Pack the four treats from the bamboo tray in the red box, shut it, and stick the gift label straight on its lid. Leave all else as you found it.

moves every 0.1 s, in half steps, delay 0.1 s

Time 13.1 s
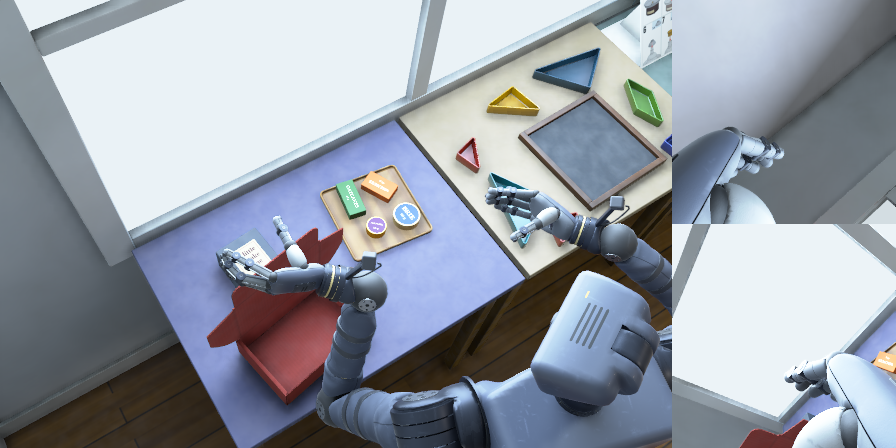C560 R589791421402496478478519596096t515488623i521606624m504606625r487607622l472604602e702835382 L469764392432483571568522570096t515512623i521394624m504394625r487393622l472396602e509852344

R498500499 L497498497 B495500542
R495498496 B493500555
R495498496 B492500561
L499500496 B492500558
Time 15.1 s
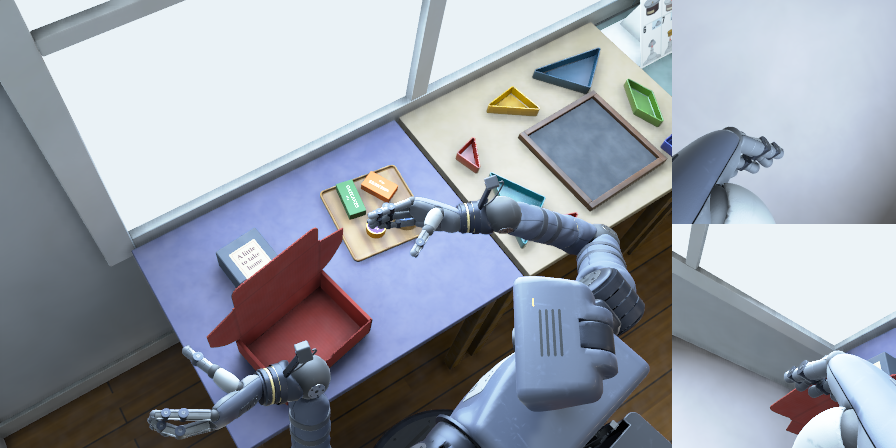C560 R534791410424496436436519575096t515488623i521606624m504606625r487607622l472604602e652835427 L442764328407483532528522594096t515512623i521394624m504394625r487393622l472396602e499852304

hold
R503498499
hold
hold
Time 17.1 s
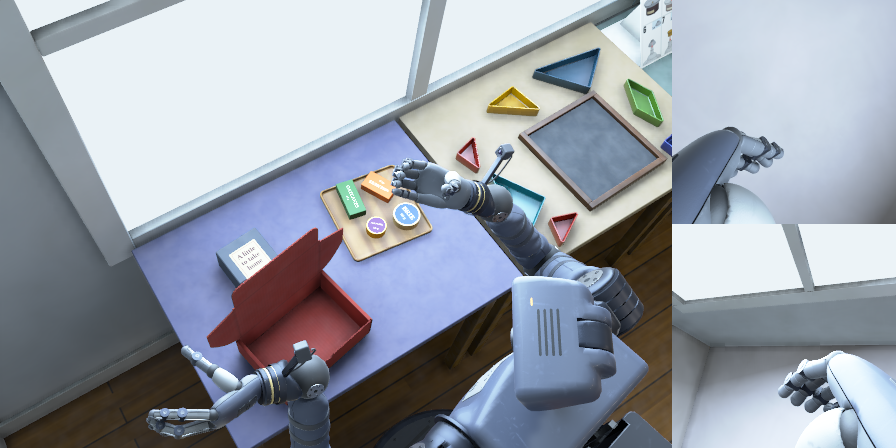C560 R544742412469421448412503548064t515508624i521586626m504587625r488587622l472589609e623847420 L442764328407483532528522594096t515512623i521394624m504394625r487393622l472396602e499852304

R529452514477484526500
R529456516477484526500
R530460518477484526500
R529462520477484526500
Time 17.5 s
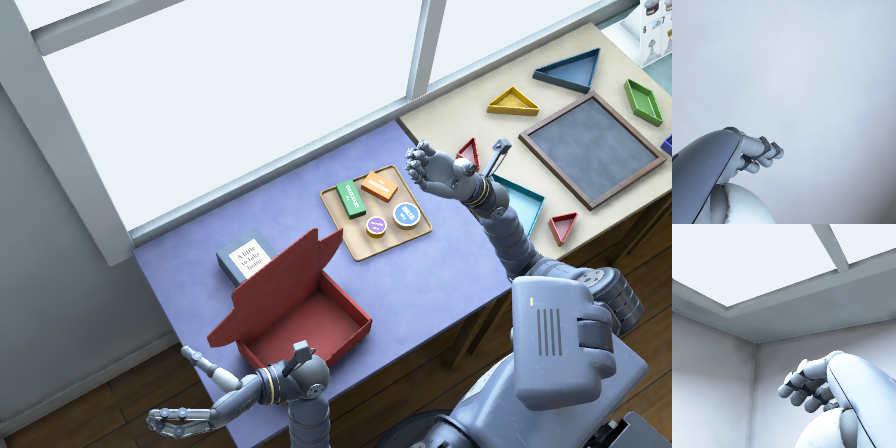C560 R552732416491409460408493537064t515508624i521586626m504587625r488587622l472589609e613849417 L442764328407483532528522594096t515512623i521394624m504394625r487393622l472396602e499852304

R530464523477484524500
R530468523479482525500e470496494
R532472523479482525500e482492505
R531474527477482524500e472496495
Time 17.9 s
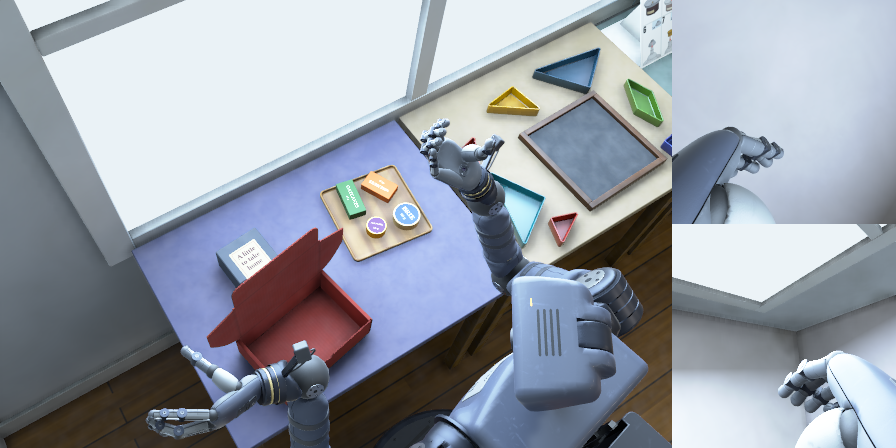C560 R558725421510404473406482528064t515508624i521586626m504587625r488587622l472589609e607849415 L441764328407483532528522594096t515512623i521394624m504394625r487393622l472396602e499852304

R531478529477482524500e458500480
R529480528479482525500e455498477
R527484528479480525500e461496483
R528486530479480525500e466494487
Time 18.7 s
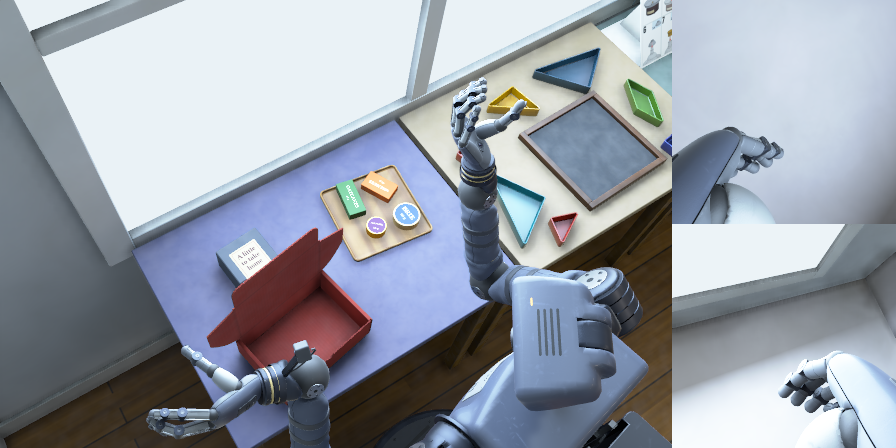C560 R572719435547412512412454511064t515508624i521586626m504587625r488587622l472589609e594846411 L442764328407483532528522594096t515512623i521394624m504394625r487393622l472396602e499852304

R512500533480476523500e513484532
R512504535482476522500e513484530
R510508535482476522500e514486528
R508510532482480522500e513486525
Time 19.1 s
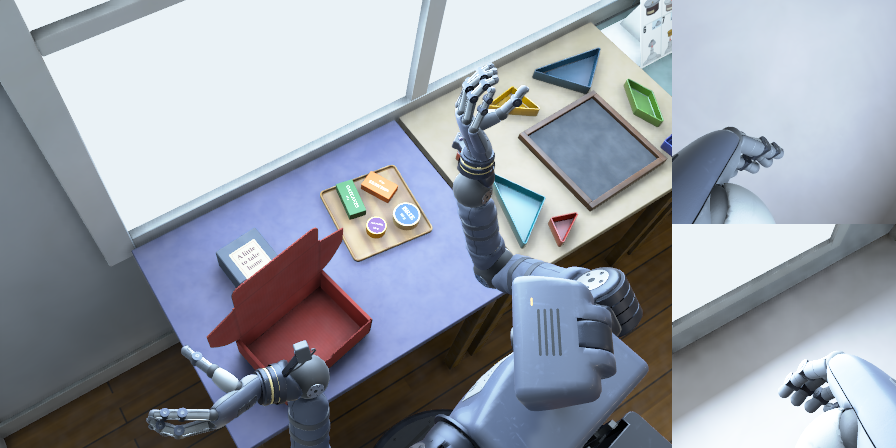C560 R575719444556424533419441503064t515508624i521586626m504587625r488587622l472589609e596843417 L442764328407483532528522594096t515512623i521394624m504394625r487393622l472396602e499852304

R504506520487488513500e508490515
Re501496504
hold
R503500499
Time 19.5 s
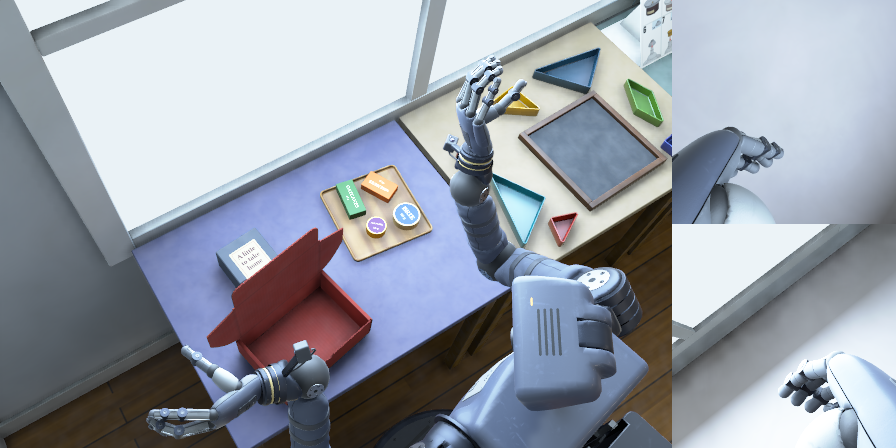C560 R575721448559432543424435501064t515508624i521586626m504587625r488587622l472589609e598841421 L442764328407483532528522594096t515512623i521394624m504394625r487393622l472396602e499852304

R501502503499498504500
R503512518492492512500e508496509
R502526532483486520500e519492519
R500546540479482525500e518502508
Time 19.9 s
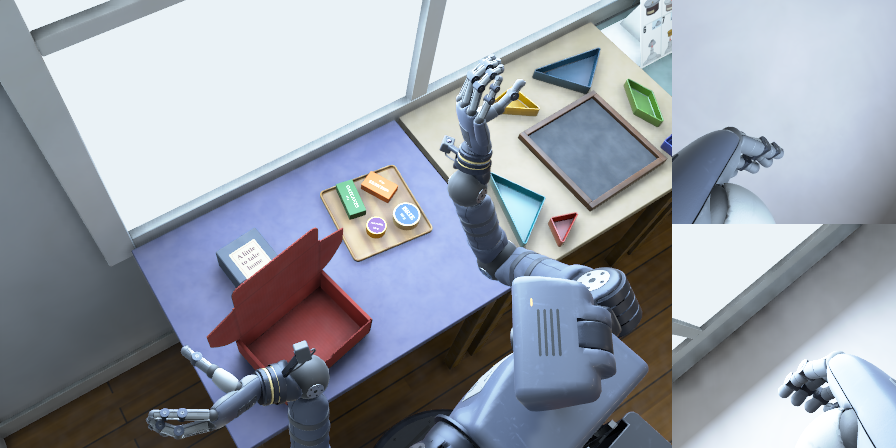C560 R576723450561437548428431501064t515508624i521586626m504587625r488587622l472589609e598841421 L441764328407483532528522594096t515512623i521394624m504394625r487393622l472396602e499852304

R494562544479482527500e516510497
R487576546481484527500e516516490
R483584547481486527500e507520479
R481590546479488527500e508518482
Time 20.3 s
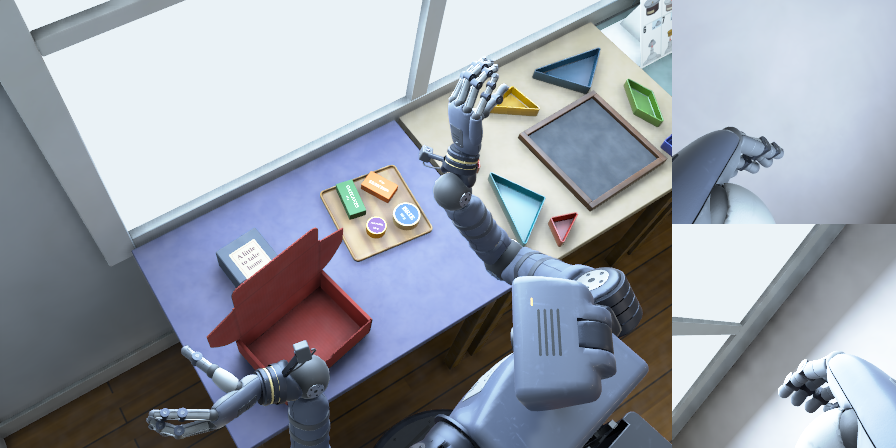C560 R574738460564458564442418504064t515508624i521586626m504587625r488587622l472589609e602842422 L442764328407483532528522594096t515512623i521394624m504394625r487393622l472396602e499852304

R483590545478488529500e510512489
R483590545480488529500e507512485
R483590547480488529500e509508492
R481590546478488529500e505508491
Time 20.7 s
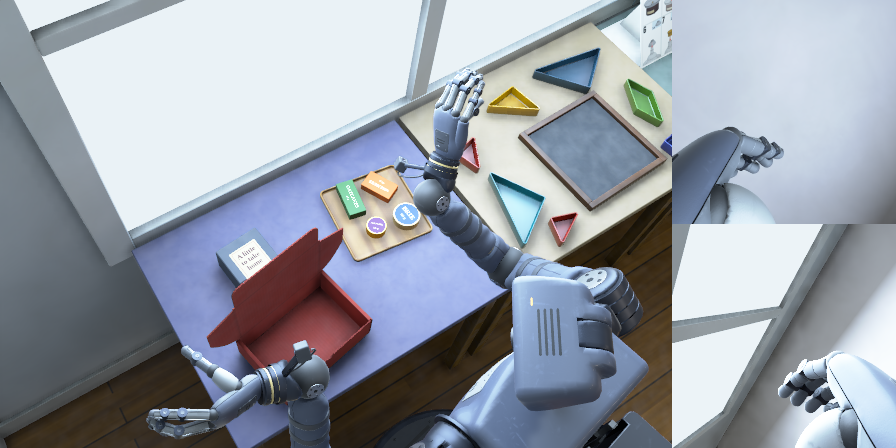C560 R570758471564482574460409513064t515508624i521586626m504587625r488587622l472589609e604846418 L442764328407483532528522594096t515512623i521394624m504394625r487393622l472396602e499852304

R481590546478488529500e496512486
R481590544480488529500e500506494
R482590542480488529500e502504494
R482590542478490529500e501502498
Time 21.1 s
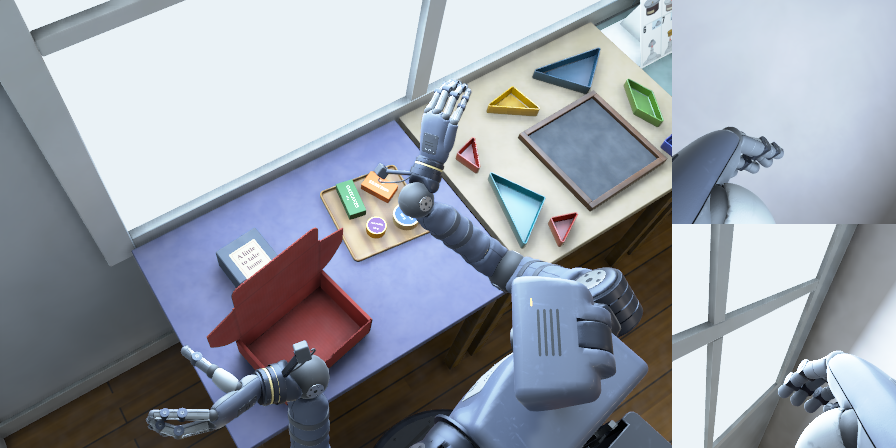C560 R566779481558507581478405524064t515508624i521586626m504587625r488587622l472589609e605847417 L441764328407483532528522594096t515512623i521394624m504394625r487393622l472396602e499852304

R482592542477490530500e500500500
R481590540477490530500e495502496
R479588537477492530500e499498502
R480588536477492530500e496498499
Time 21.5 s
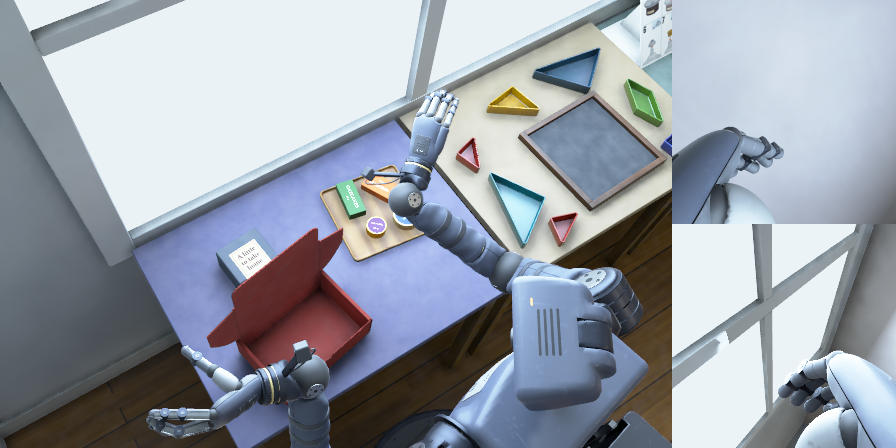C560 R561802491547535581499408540064t515508624i521586626m504587625r488587622l472589609e605847416 L442764328407483532528522594096t515512623i521394624m504394625r487393622l472396602e499852304

R481586534479494531500e497498501
R480586529477494530500e497498503
R480584529477494530500e499494508
R481582527477496530500e496494505
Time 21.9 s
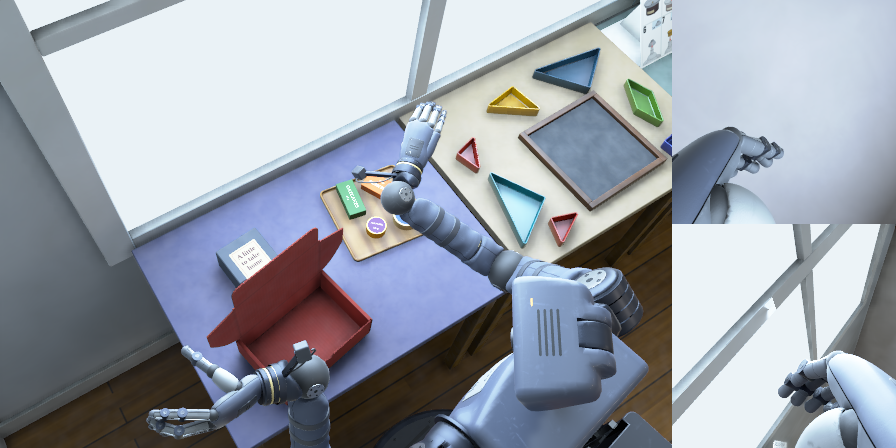C560 R557820497534555576515416553064t515508624i521586626m504587625r488587622l472589609e604847417 L442764328407483532528522594096t515512623i521394624m504394625r487393622l472396602e499852304

R480582523477498530500e492498499
R479580520477498530500e494496504
R477578518477498530500e494496504
R479576514477500530500e496494507
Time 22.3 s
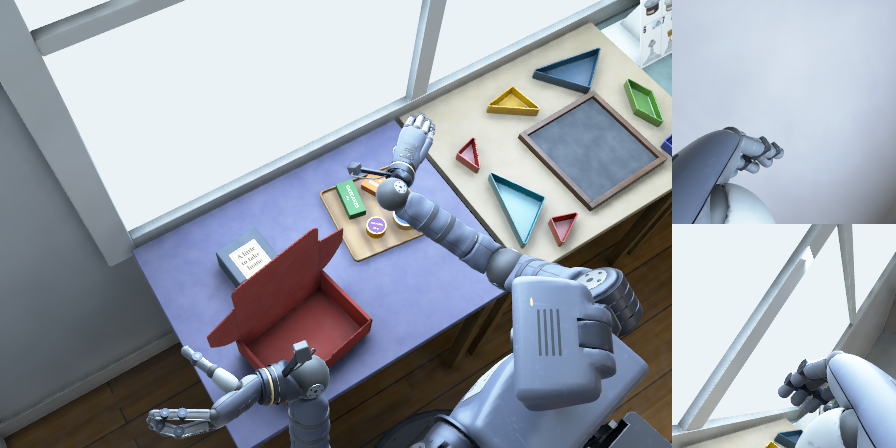C560 R552838502519573566532432566064t515508624i521586626m504587625r488587622l472589609e603846417 L442764328407483532528522594096t515512623i521394624m504394625r487393622l472396602e499852304

R478576510477502530500e496494505
R479574508476502528500e498492508
R477572505476502528500e494494504
R477570501476502528500e494498500
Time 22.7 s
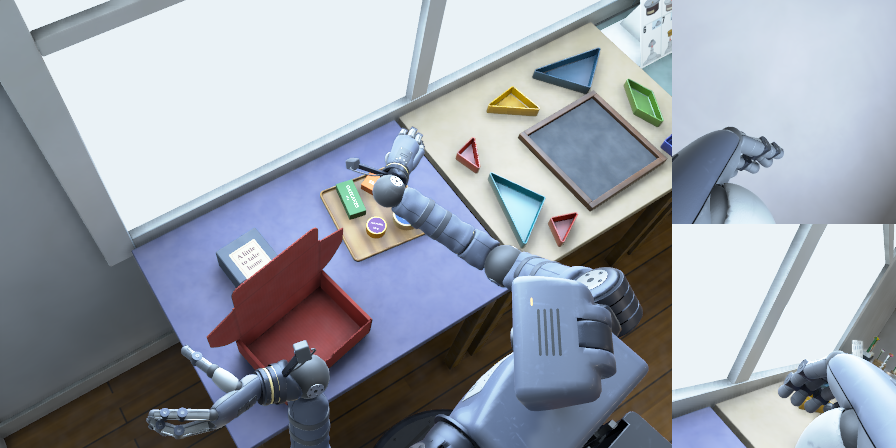C560 R546855503502585552545453575064t515508624i521586626m504587625r488587622l472589609e602845419 L442764328407483532528522594096t515512623i521394624m504394625r487393622l472396602e499852304

R478570497476504530500e495496503
R478566495476504528500e496496501
R480558496479504525500
R485544495484502518500
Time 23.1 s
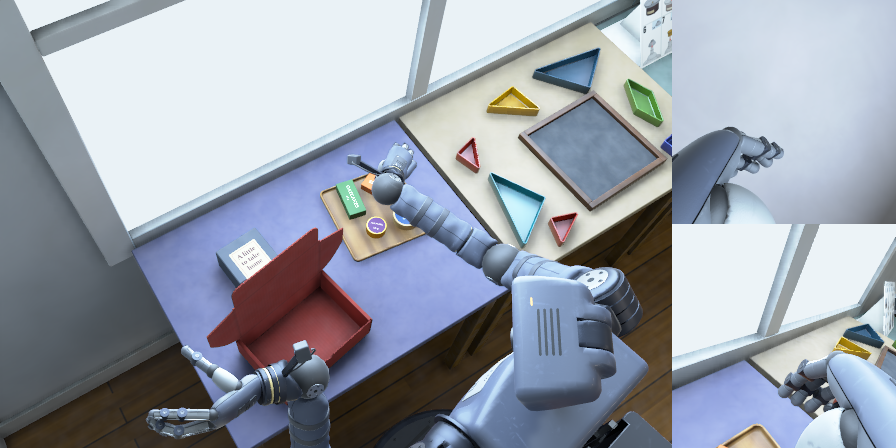C560 R541870502484592537555477580064t515508624i521586626m504587625r488587622l472589609e601844419 L442764328407483532528522594096t515512623i521394624m504394625r487393622l472396602e499852304

R490528497490502511500
R496512499494502506500
R500504500
hold
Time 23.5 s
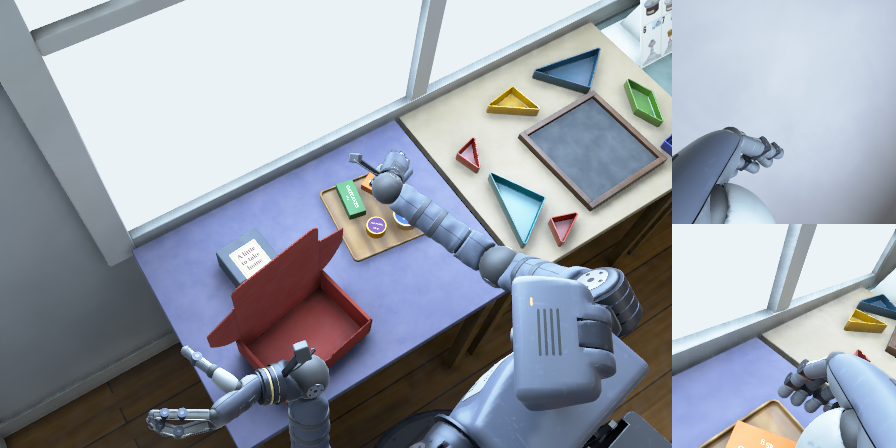C560 R539876502478593531558487580064t515508624i521586626m504587625r488587622l472589609e599844418 L442764328407483532528522594096t515512623i521394624m504394625r487393622l472396602e499852304

hold
R500506500
R501516503
R503534505502498501500
R503548505
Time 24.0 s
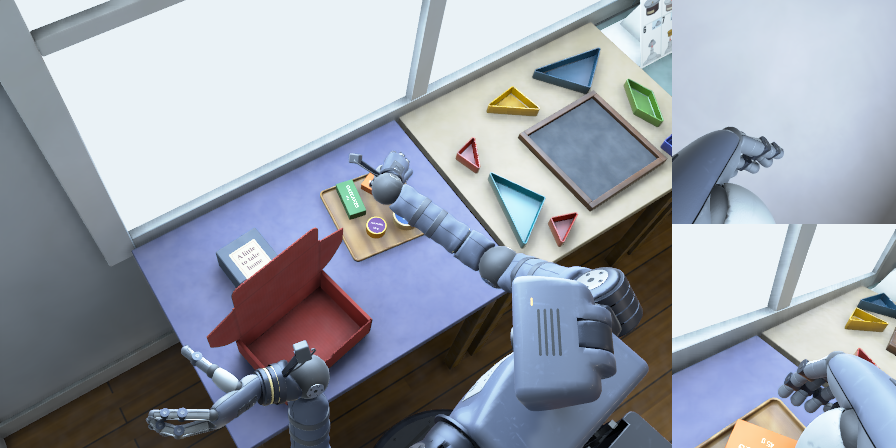C560 R539878502478592531558487581064t515508624i521586626m504587625r488587622l472589609e599844417 L442764328407483532528522594096t515512623i521394624m504394625r487393622l472396602e499852304

R503554505
R501552504
R501544503
R502534501
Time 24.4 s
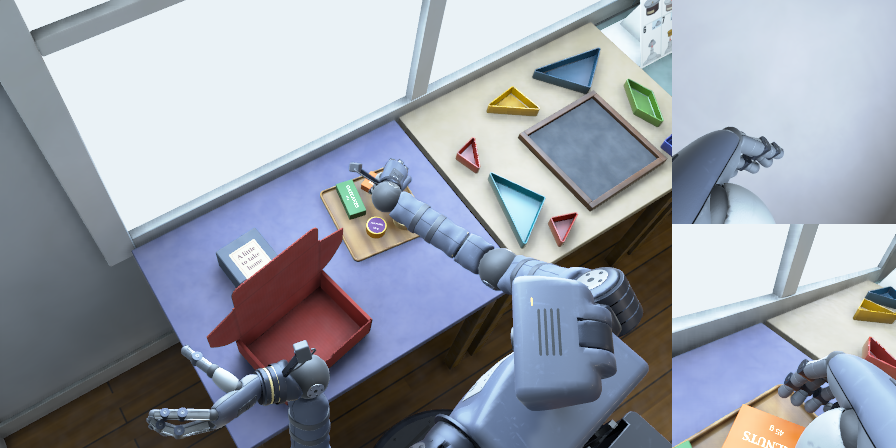C560 R539888503477592531557487581064t515508624i521586626m504587625r488587622l472589609e599845417 L442764328407483532528522594096t515512623i521394624m504394625r487393622l472396602e499852304

R502522501
R500512500
hold
hold
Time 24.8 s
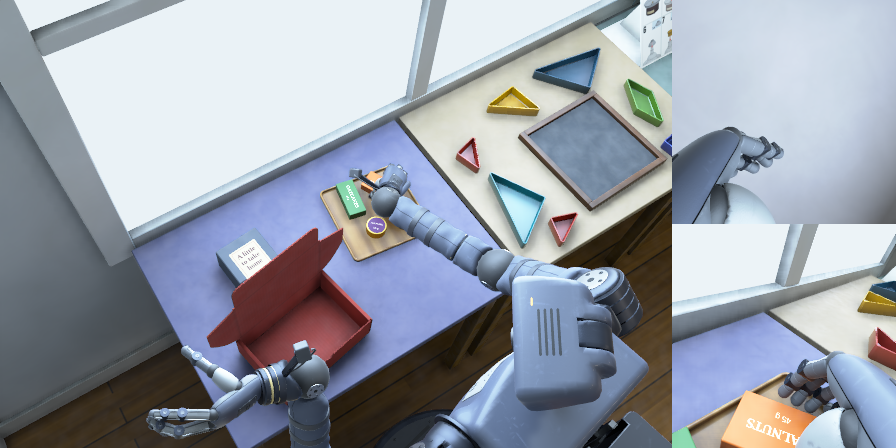C560 R539894503477592531557487581064t515508624i521586626m504587625r488587622l472589609e598845416 L442764328407483532528522594096t515512623i521394624m504394625r487393622l472396602e499852304

hold
Rt500505500i500496500m500495500r500495500l500497500
hold
Rt500505500i500496500m500495500r500495500l500497500
Rt500504500i500495500m500495500r500495500l500497499
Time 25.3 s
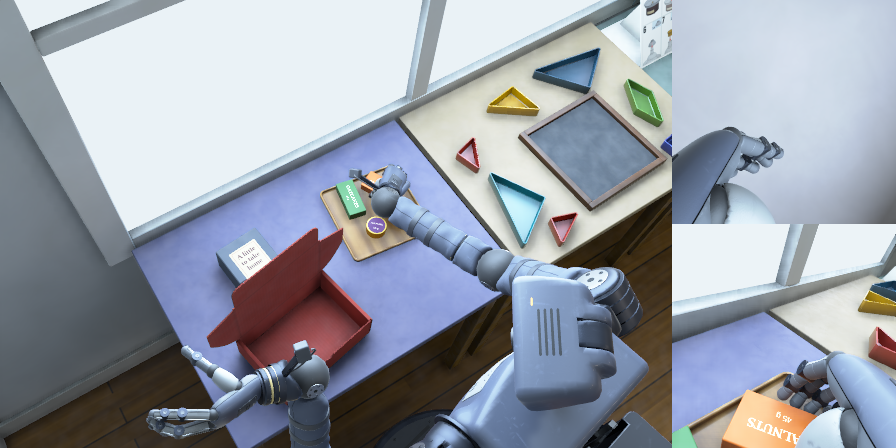C560 R539894503477592531557487581056t515511624i521583626m504583625r488583622l473585610e598845416 L442764328407483532528522594096t515512623i521394624m504394625r487393622l472396602e499852304

Rt500504500m500495500r500495500l500496500
Rt500504500i500495500m500495500r500495500l500496500
Rt500499500i500495500m500501500r500495500l500495500
Rt500503500i500499500m500500499r500499500l500494500
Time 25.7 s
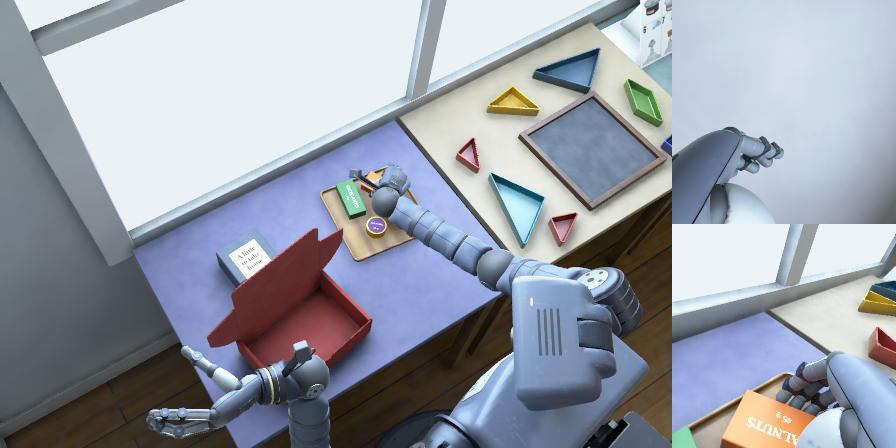C560 R539894503477592531557487581051t515513625i521579626m504578625r488578622l473581609e598845416 L442764328407483532528522594096t515512623i521394624m504394625r487393622l472396602e499852304

Rt500508499i500498499m500499499
Rt500514498i500497499m500497499r500499500
Ri500495499m500497500l501500500
Rt499512499i500493500m500496500
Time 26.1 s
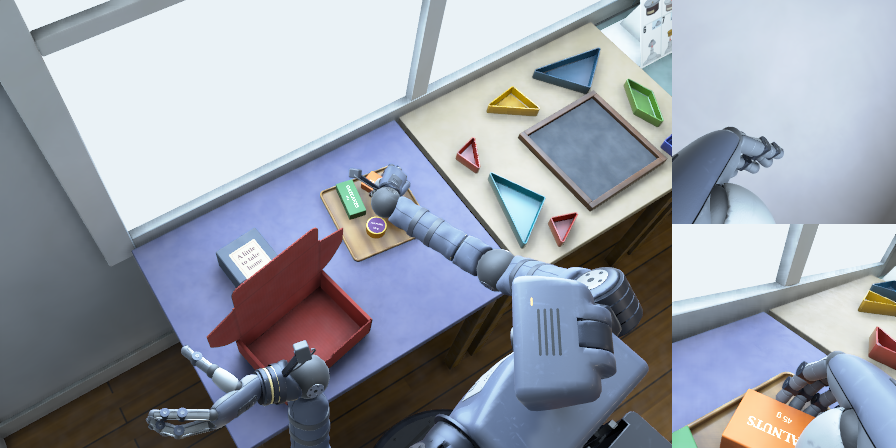C560 R539894503477592531557487581049t516514624i521578625m504578625r487577622l472577609e598845416 L442764328407483532528522594096t515512623i521394624m504394625r487393622l472396602e499852304

Rr500498499
hold
Ri500494499
R500494500
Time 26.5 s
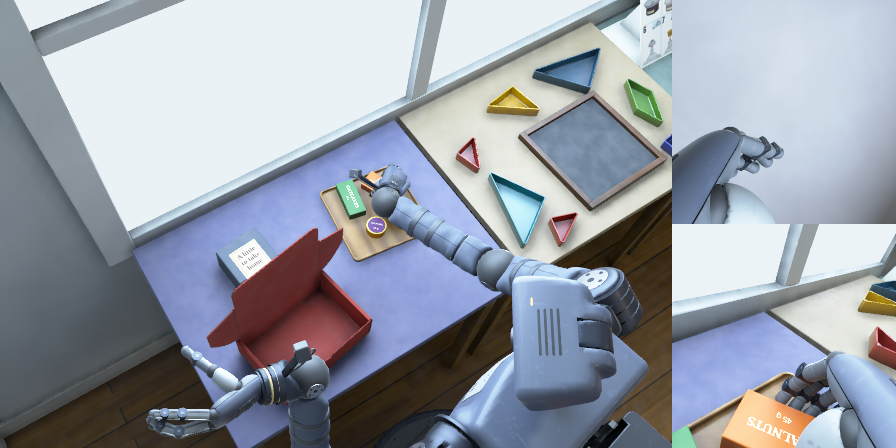C560 R539894503477592531557487581048t516514624i521577626m504577625r487577621l473578609e598845416 L442764328407483532528522594096t515512623i521394624m504394625r487393622l472396602e499852304

R500482500
R500462500500498500500
R501440496
R501432477503492499500e534510507
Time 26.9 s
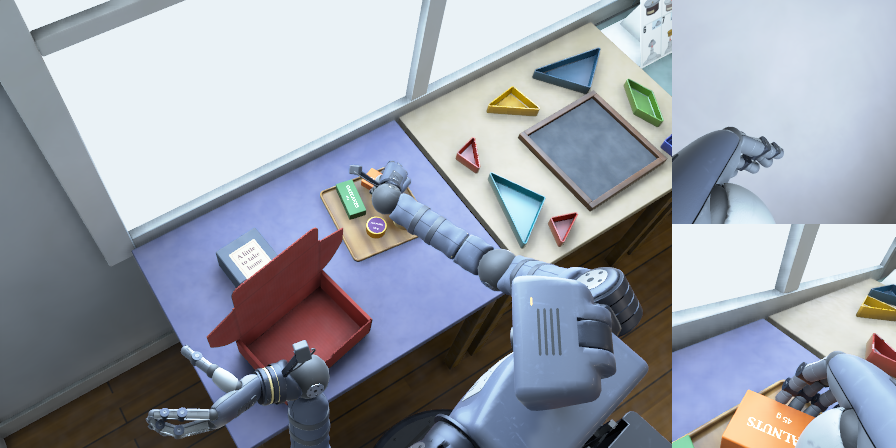C560 R539886503477592531557487581048t516514624i521577625m504577625r487577621l473578609e599845416 L442764328407483532528522594096t515512623i521394624m504394625r487393622l472396602e499852304

R503442444501484498500e554522497
R504462417498476499500
R501478401498470499500r500499500l499500500
R498486396500468500500
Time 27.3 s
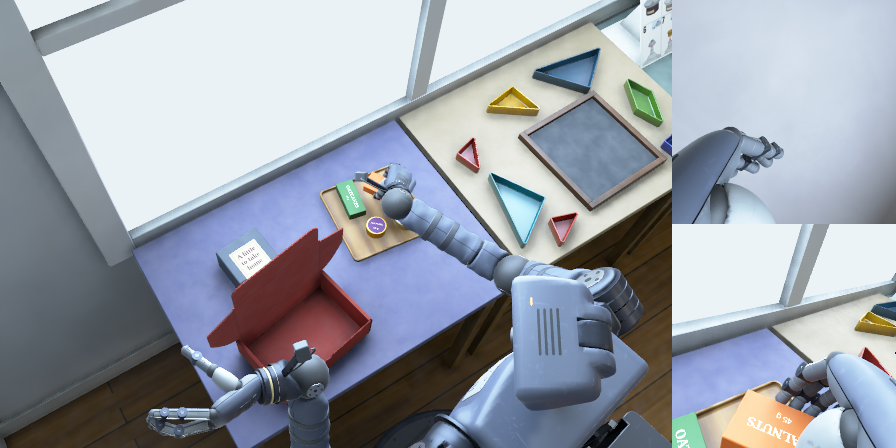C560 R539877490474592528545486588048t516514624i521577625m504577625r487577621l473578609e608849415 L442764328407483532528522594096t515512623i521394624m504394625r487393622l472396602e499852304

R492490394500466500500
R490490396498466499500e549520472
R486490394498468499500e542514476
R481488397498468499500
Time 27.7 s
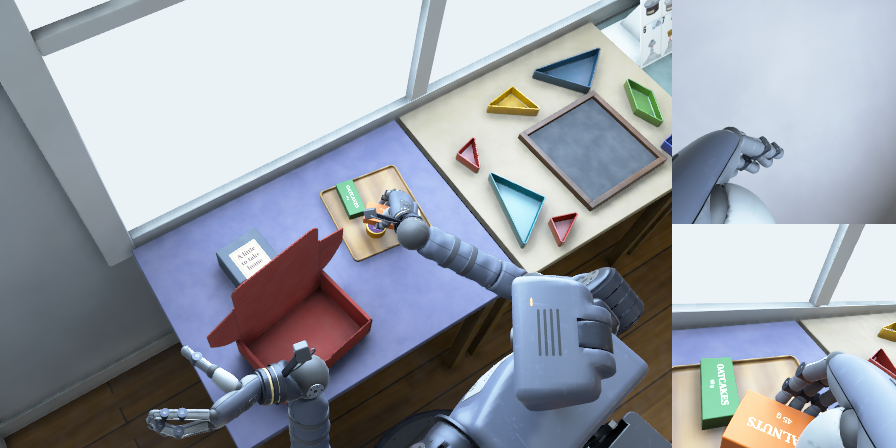C560 R538875467468592521522486596048t515514624i521577625m504577625r487577621l472578609e620856407 L442764328407483532528522594096t515512623i521394624m504394625r487393622l472396602e499852304

R476488400498468499500
R469488402500468500500
R463488402500468500500e501508484
R458488404500468500500e491506489
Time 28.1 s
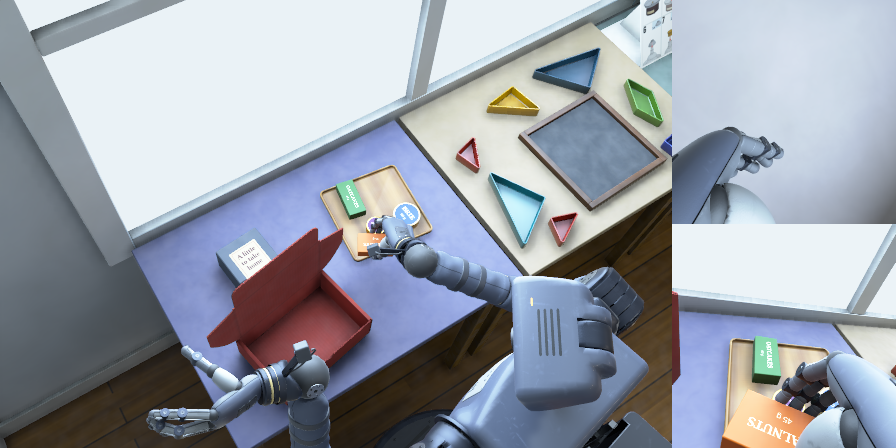C560 R531872442464593511496486599048t515514624i521577625m504577625r487577621l472578609e625859401 L442764328407483532528522594096t515512623i521394624m504394625r487393622l472396602e499852304

R452488409498468499500e480504489
R444488412498470499500e470502488
R439488415500470500500e465498499
R435490416500472500500e458488520
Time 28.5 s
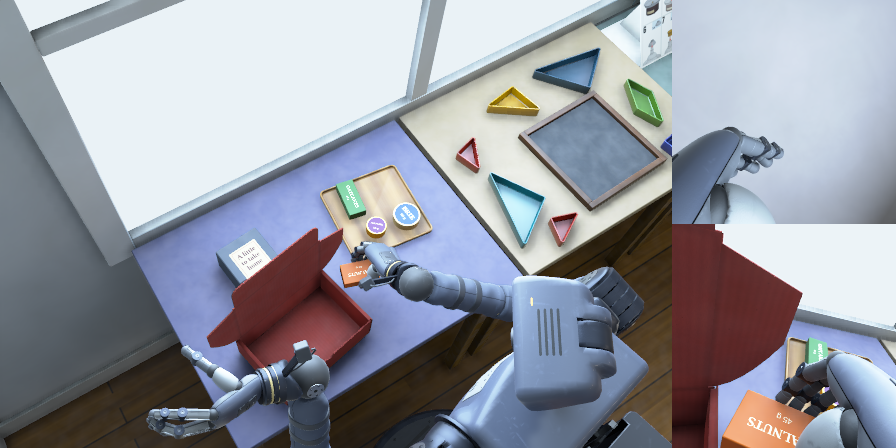C560 R521870425463593504476487596048t515514624i521577625m504577625r487577621l472578609e621859399 L442764328407483532528522594096t515512623i521394624m504394625r487393622l472396602e499852304

R431490421500472500500e450484526
R427490426497472501500e442486510
R424490429497474501500e437490494
R422488430499476502500e433488486
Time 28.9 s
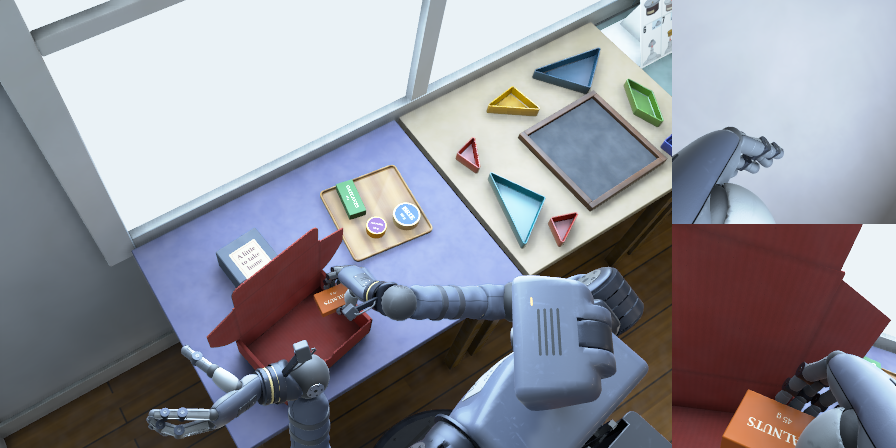C560 R503867406463593495455487588048t515514624i521577625m504577625r487577621l472578609e606856401 L442764328407483532528522594096t515512623i521394624m504394625r487393622l472396602e499852304

R419490433500476500500
R417496439500476500500
R417504444499478502500e435474498
R435524455499482502500e453474510
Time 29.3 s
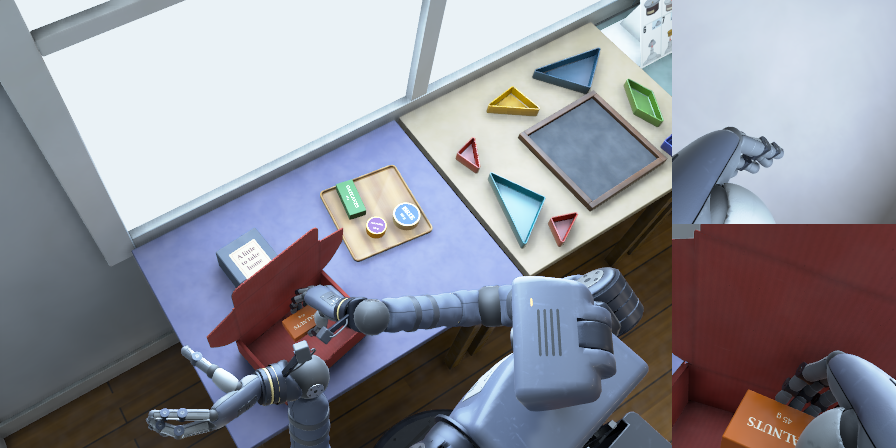C560 R488866393465593489442487580048t515514624i521577625m504577625r487577621l472578609e595853398 L442764328407483532528522594096t515512623i521394624m504394625r487393622l472396602e499852304

R462550475499490502500e480486508
R485570489499496502500e500494513
R497576497e507500511
R501576503
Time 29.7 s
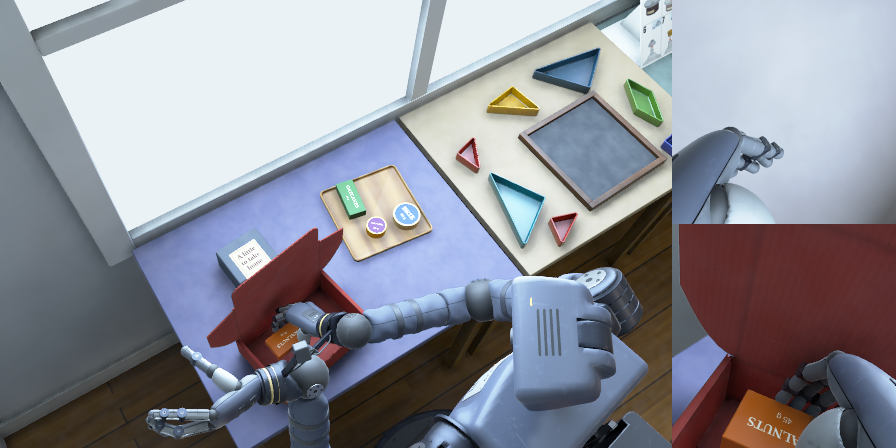C560 R480878388464593487437486576048t515514624i521577625m504577625r487577621l472578609e589850400 L442764328407483532528522594096t515512623i521394624m504394625r487393622l472396602e499852304

R502576501
R502564501
R502542501
R502524501
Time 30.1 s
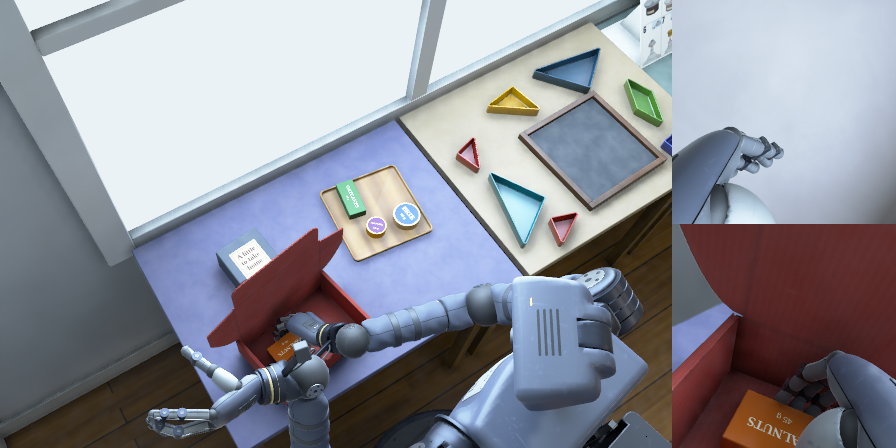C560 R480892388464592487437486576048t515514624i521577625m504577625r487577621l472578609e591852398 L441764328407483532528522594096t515512623i521394624m504394625r487393622l472396602e499852304

R500512500
R500506500
hold
R500506500501500498500
hold
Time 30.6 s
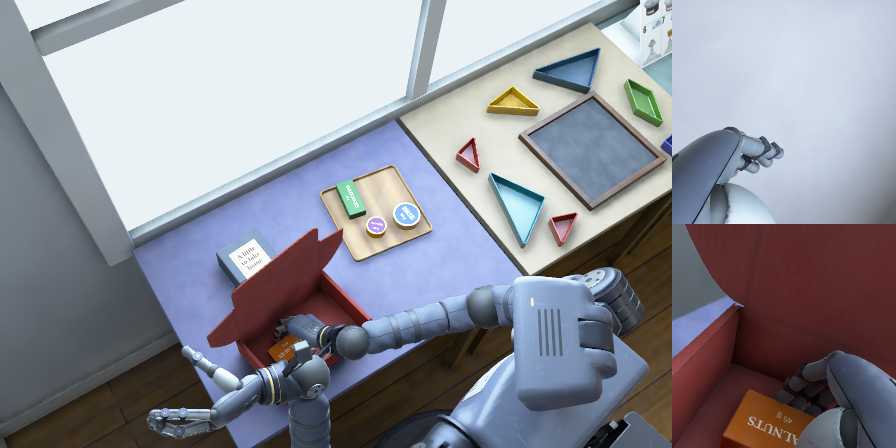C560 R480894388464592487437486576048t515514624i521577625m504577625r487577621l472578609e591852397 L442764328407483532528522594096t515512623i521394624m504394625r487393622l472396602e499852304

hold
R503504499t499506500i500497500m500498500r500499500
R504504499t500499500i500499500m500499500r500499500
R504504499500498500500t500498500i500501500m500501500r500502500l500502500
R504502499t500497500i500503500m500503500r500503500l500503500
R503494499t500497500i500504500m500504500r500505500l500505500
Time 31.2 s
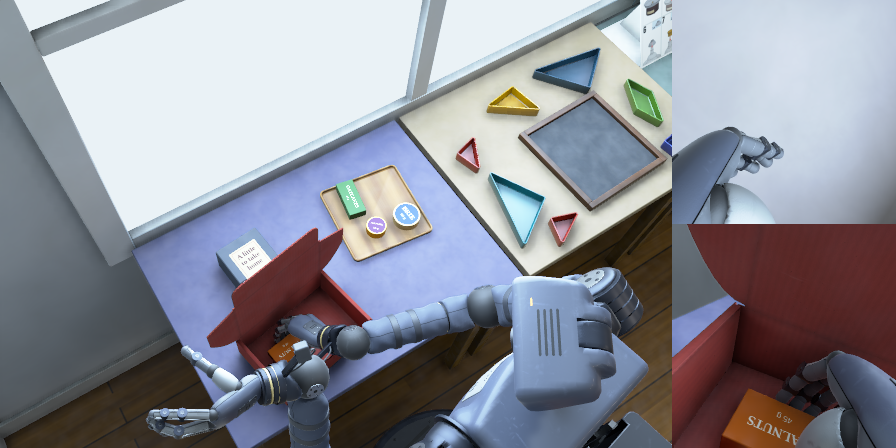C560 R480895388464592486436486576052t516512624i521579625m504578625r487578621l472579609e592852398 L442764328407483532528522594096t515512623i521394624m504394625r487393622l472396602e499852304

R500482500t500494500i500507500m500507500r500508500l501506500
R500464500t499496500e496492513
R500452500l501503500
R500460500i500501500l500502500
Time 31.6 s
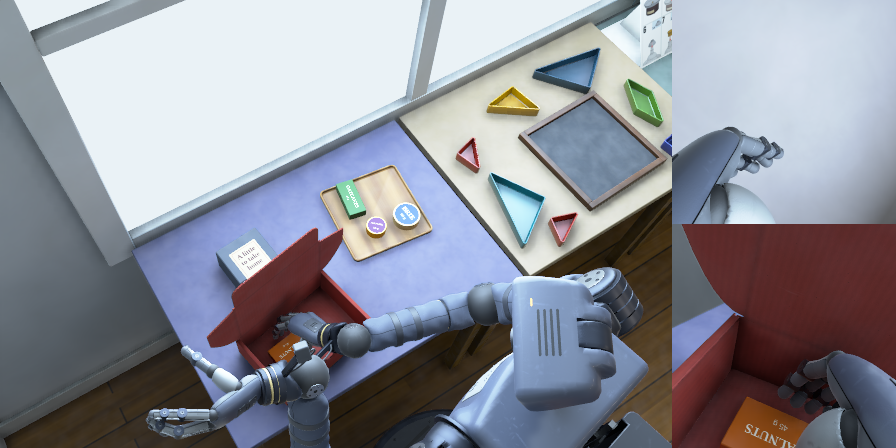C560 R481889388464592487436486576063t515507625i521586625m504585625r487586622l473586609e592852399 L441764328407483532528522594096t515512623i521394624m504394625r487393622l472396602e499852304

R500474500l500502500
R500486500l499502500
Rt500501500
hold
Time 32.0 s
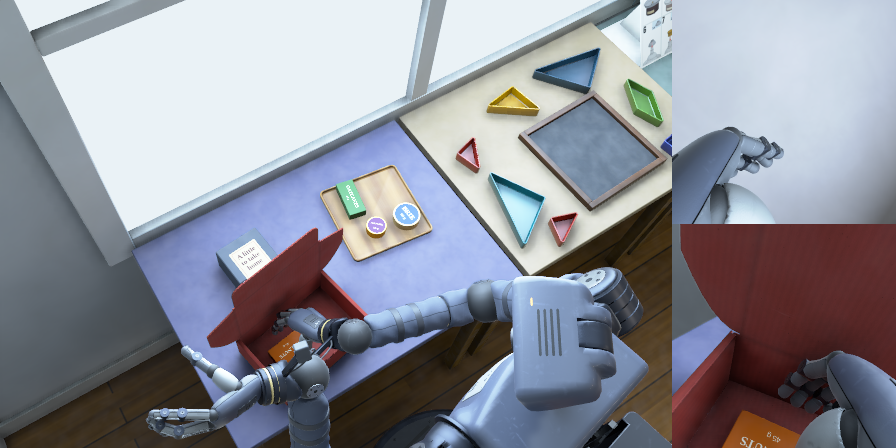C560 R481884388465593486436487576064t515507625i521586625m504586625r487587621l473588609e591851400 L442764328407483532528522594096t515512623i521394624m504394625r487393622l472396602e499852304

hold
R500488500t500491500i500509500m500509500r500509500l500508497
R502472501t500489500i500510500m500511500r500511500l500509497
R509450505503500499500t500491500
R523438514506498496500e501488528
